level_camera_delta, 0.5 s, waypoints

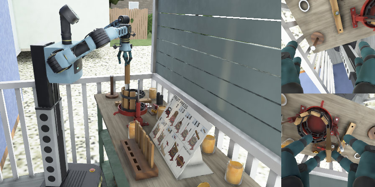R -98 351 1586, 0 100 0, -58 0 81, 57, tips 19 -37 131, 19 37 131, -19 13 130, -19 -11 129. L -124 305 1861, 0 100 0, -3 0 -100, 112, tips 19 66 131, 19 -66 131, -19 -66 131, -19 66 131. Base. Camera 742, 1 34 94, 100 -2 0

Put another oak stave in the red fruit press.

R499539497501499499501t500500500i500500500m500494498r500506498 L500500501 B500500500
